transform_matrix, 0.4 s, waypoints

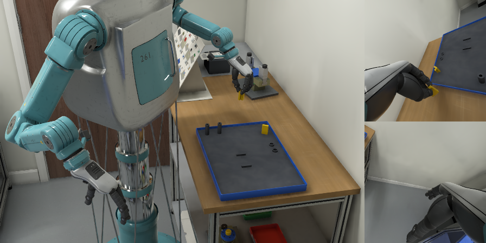R 287 -482 1093, 0 0 -100, 100 0 0, 96, tips 15 -12 123, 21 106 124, 4 106 125. L 248 415 1010, 0 -1 -100, -100 3 0, 4, tips 15 -37 124, 24 -55 126, 6 -56 125. Base. Camera 910 -1150 1888, -44 73 -52, 86 51 -1
right matrix: 0.000 1.000 0.001 0.287 1.000 0.000 0.001 -0.482 0.001 0.001 -1.000 1.093; gripper: 0.096; thumb: 0.015 -0.012 0.123; index: 0.021 0.106 0.124; middle: 0.004 0.106 0.125
left matrix: -0.031 -1.000 -0.001 0.248 -0.999 0.031 -0.011 0.415 0.011 0.001 -1.000 1.010; gripper: 0.004; thumb: 0.015 -0.037 0.124; index: 0.024 -0.055 0.126; middle: 0.006 -0.056 0.125
base: 0.000 0.000 0.000

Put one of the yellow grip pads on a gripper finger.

right matrix: 0.000 1.000 0.000 0.287 1.000 0.000 0.000 -0.482 0.000 0.000 -1.000 1.093
left matrix: 0.538 -0.843 -0.005 0.242 -0.843 -0.538 -0.005 0.500 0.001 0.007 -1.000 1.025; gripper: 0.000; thumb: 0.016 -0.048 0.121; index: 0.023 -0.049 0.123; middle: 0.006 -0.050 0.122
